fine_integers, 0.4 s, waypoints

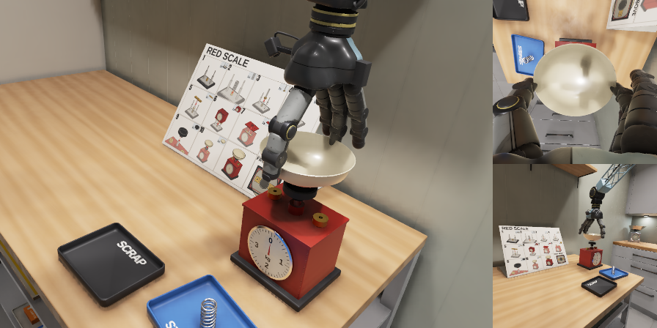R 623 -471 246, 0 1 -100, 91 -41 0, 138, tips 0 -83 177, 30 104 172, 0 78 178, -30 104 172. Camera 72 -541 514, 84 25 -49, 34 -94 9
62332,-47131,24600,-26358,-16977,-17,13790,0,-8286,17652,3034,10409,17184,0,7834,17850,-3034,10409,17185

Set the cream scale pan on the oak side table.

62319,-47088,24870,-26348,-16971,-10,12284,0,-7248,17883,3034,9832,17532,0,6337,18096,-3034,9832,17532
